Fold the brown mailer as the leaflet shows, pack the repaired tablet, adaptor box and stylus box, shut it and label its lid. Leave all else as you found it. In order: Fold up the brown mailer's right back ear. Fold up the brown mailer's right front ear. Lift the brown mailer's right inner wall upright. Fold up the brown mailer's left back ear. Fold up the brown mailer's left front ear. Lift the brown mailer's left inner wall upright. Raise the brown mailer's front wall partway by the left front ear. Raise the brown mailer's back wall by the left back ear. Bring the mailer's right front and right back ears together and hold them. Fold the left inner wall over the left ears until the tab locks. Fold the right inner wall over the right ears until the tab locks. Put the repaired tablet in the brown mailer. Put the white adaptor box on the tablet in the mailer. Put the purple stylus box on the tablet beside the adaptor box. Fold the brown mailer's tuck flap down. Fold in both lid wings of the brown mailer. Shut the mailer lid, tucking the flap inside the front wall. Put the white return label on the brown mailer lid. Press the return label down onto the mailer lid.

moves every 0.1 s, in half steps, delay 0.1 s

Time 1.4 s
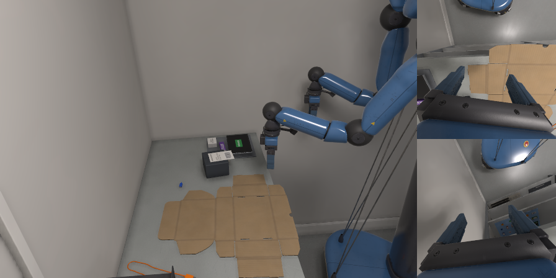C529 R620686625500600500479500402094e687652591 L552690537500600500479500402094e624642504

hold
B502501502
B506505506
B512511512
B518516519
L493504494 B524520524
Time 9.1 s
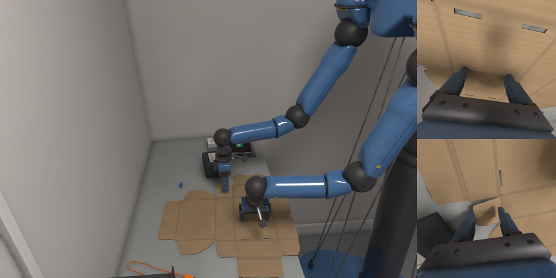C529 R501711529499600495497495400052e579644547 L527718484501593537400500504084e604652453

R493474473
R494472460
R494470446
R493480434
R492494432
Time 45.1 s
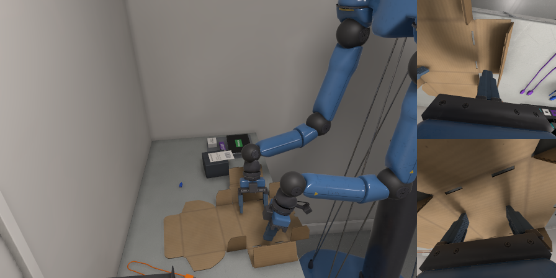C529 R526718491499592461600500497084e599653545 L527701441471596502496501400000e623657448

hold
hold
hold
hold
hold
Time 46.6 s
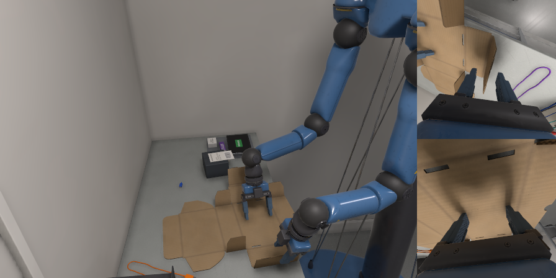C529 R531718485506593463599500515084e598652543 L540703427472593524514529405044e628657447

R500528504 L496526515482500498460
L493512513469500495460
L492504515465500494500
L492502515467500494462
L493504509479500496500
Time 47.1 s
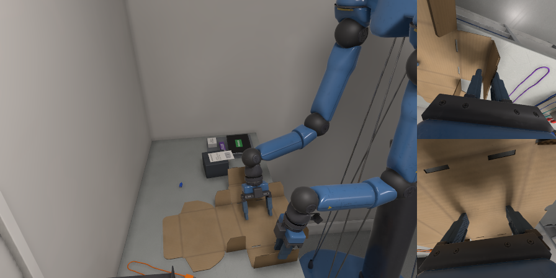C529 R531718485506593463599500515084e597652543 L540706431475597502515506401016e631657449

hold
hold
hold
hold
hold
L494496503498500500500
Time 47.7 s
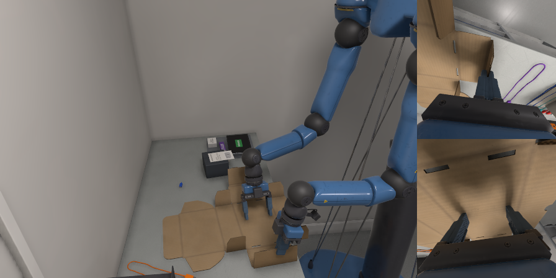C529 R531718485506593463599500515084e597652543 L540706431476597495515499401002e631657449

L495486507494500499500
L493470513490500497500
L493460523486500498500
L490456531484500498500
L490460537486502498500
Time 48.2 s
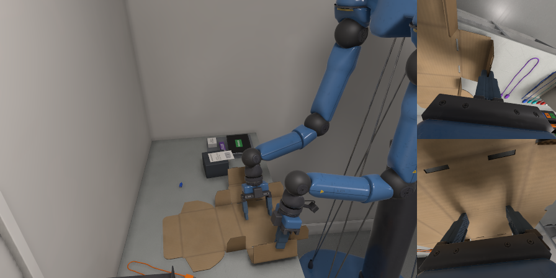C529 R531718485506593463599500515084e597652543 L540700434478596485515489402002e631657449

L489466544488502497500
L487472548486500498500
L488478552488502497500
L486486554488502497500
L486494556488502497500
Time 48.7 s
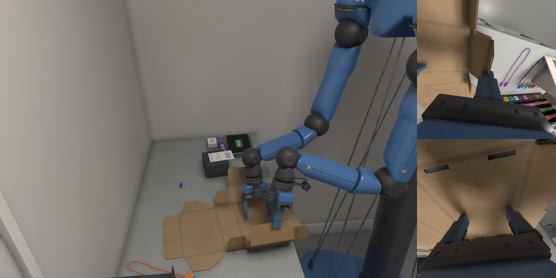C529 R531718485506593463599500515084e597652543 L538690445480593468514471406002e625657451

L488500552494502497500
L492506515514502500500
L499510474533500504500
L501514454543500505500
L502518451543500505500
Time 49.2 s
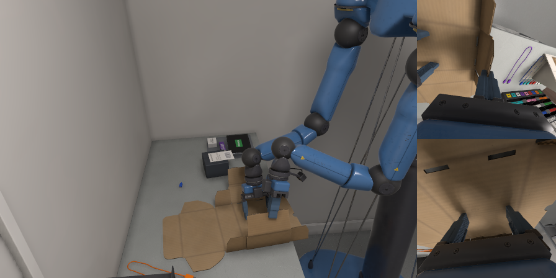C529 R531718485506592462599500515084e597652543 L538688449479594473515476404003e625657450

L501522456543500505500
L500522462541500505523
L497518478527500503500
hold
hold
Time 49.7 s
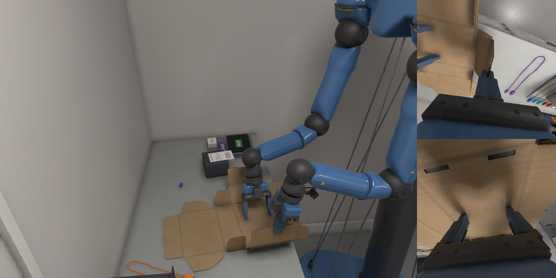C529 R531718485506593463599500515084e597652543 L539690439475597501515505401004e629657449

L494502501502500500500
hold
L496496498
L496464496
L500436498500500500474
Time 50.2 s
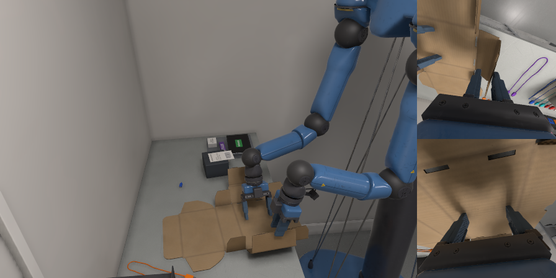C529 R531718485506593463599500515084e597652543 L539690440475597503515506401026e629657449

L526462513498498504500
L554506530497494508500
L569526538497494508500
L571530540497498508500
L569530538497500506500
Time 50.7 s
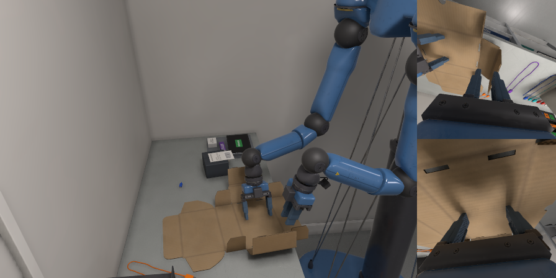C529 R531718485506593463599500515084e597652543 L552685446469595499518505402026e648656450

L569528538498502504500
L569530538498508504500
L567532537498510502500
L558546530496508500500
L544562517496506498500
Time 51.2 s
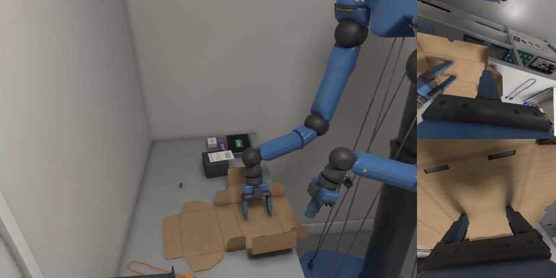C529 R531718485506593463599500515084e597652543 L572693456464593498512503401000e672648440

L523574503498500496500
L505574493498494496500
L495550494498494498500
L496524496498496498500
hold
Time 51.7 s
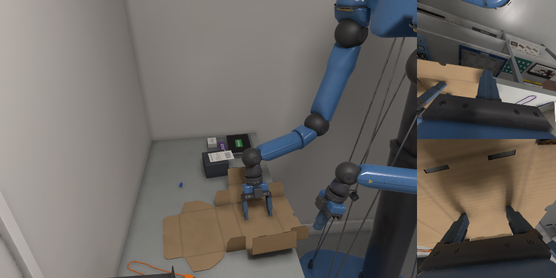C529 R531718485506593463599500515084e597652543 L578709457466594495514500401000e674647437

hold
hold
L494502501
L492502501
L482502498
L471498495
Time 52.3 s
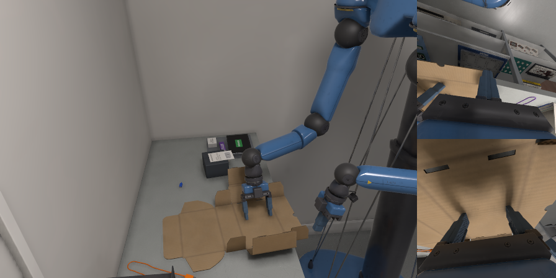C529 R531718485506593463599500515084e597652543 L577710457466594494515499401000e672648438

L465484494502500496500
L463470496501500492500
L459468495501500492500
L451472494501500492500
L445480492501500492500
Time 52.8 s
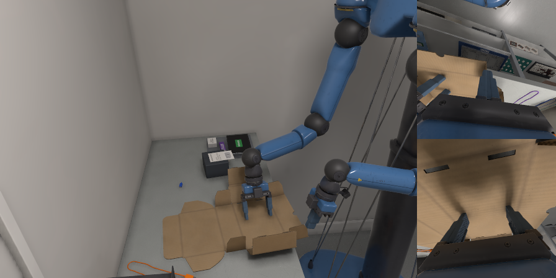C529 R531718485506593463599500515084e597652543 L569703455471596495514500401000e662653444

L441488493501500492500
L441496493501500492500
L441504495501500492500
L451512496501498492500
L465516496
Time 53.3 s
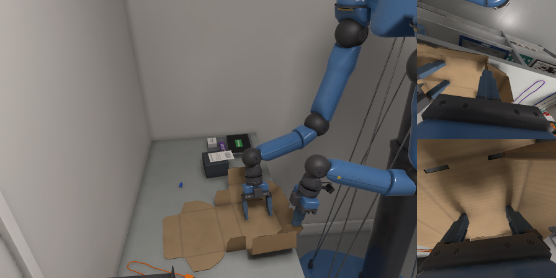C529 R531718485506593463599500515084e597652543 L555699454477597496515500401000e645656448

L471518497501500494500
L473520497
L473522497501500494500
L479518496
L504500500500500498500
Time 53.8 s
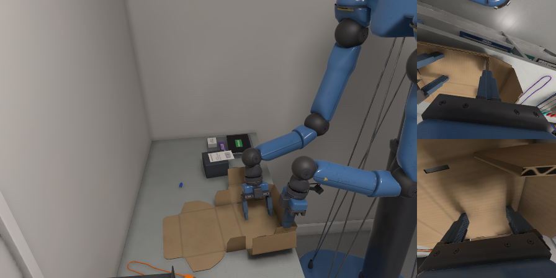C529 R531718485506592462599500515084e597652543 L548700453481598497515500401000e637657449

L520482502498500502500
L480478498499500508500
L427484492501498512500
L400488489502498514500
L398492488499498512500
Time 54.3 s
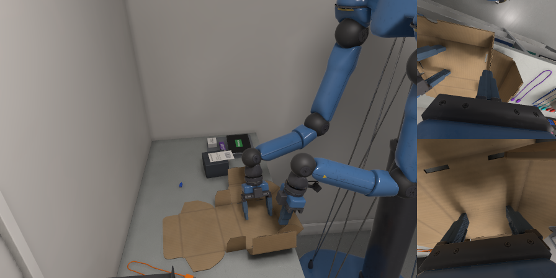C529 R531718485506593463599500515084e597652543 L544696453475597497515501401000e635657449

L402498485499498508500
L403502483501500506500
L404504485500500504500
L402506485
L402506485
